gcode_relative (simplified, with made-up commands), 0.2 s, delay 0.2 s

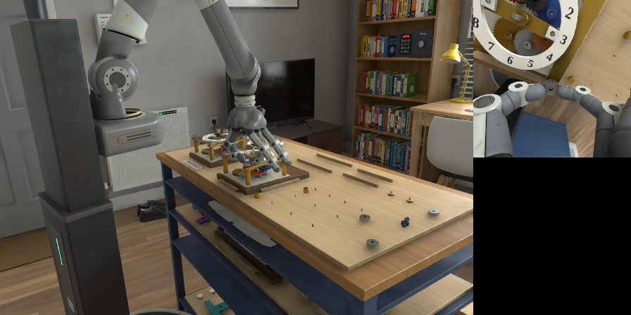R 355 -208 110, 0 0 -100, 20 -98 0, 16, tips 0 -23 158, 30 121 159, 0 17 160, -30 121 159. Base. Camera -376 -1000 461, 63 72 -30, 74 -67 -5

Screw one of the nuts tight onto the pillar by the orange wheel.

G91 G1 X-0.8 Y0.2 Z-0.8 A0.1 B-0.1 C-25.2 S1.4
M100 (thumb) 0.0 1.6 -1.1
M100 (index) 0.0 -1.1 0.9
M100 (middle) 0.0 -1.8 -0.8
M100 (ring) 0.0 -3.8 1.9
